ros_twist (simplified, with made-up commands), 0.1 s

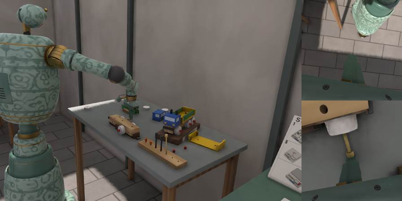R 390 -486 30, 0 0 -100, 45 89 0, 0. L 396 326 222, -16 -30 -94, -87 50 -1, 0. Base. Camera -974 -1259 658, 86 40 -31, 43 -90 4

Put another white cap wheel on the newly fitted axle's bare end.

right_twist: {linear: {x: -0.059, y: 0.032, z: -0.002}, angular: {x: 0.00, y: 0.00, z: 0.00}}
right_gripper: {position: 0.000}
left_twist: {linear: {x: 0.000, y: 0.000, z: 0.000}, angular: {x: 0.00, y: 0.00, z: 0.00}}
left_gripper: {position: 0.000}
cmd_vel: {linear: {x: 0.000, y: 0.000}, angular: {z: 0.00}}
